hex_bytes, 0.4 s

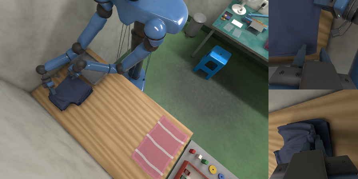R -618 1115 383, 9 84 -53, -78 39 50, 16. L -465 1034 513, -61 79 -4, -69 -50 52, 42. Base. Camera 1178, 7 93 36, 100 -8 0

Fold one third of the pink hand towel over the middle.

84084F7656C77F179571287562B62986975AAB8832800800800
